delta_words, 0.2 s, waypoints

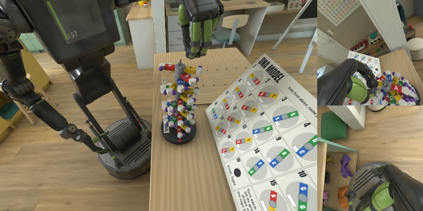R -377 762 460, 70 48 54, -4 77 -64, 96, tips 15 -12 123, 21 106 124, 4 106 125, -13 107 122, -28 104 102. L 68 165 348, 0 100 0, -33 0 95, 19, tips 15 -31 124, 24 -65 125, 5 -65 125, -10 -43 56, -22 -42 51. Base. Camera 1307, -6 71 70, 100 8 0

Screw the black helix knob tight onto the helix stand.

R right 0 tipaway 0 L left 3 down 1 close 15t501484495i499508498m500509496r500500500l501501501 B500500500
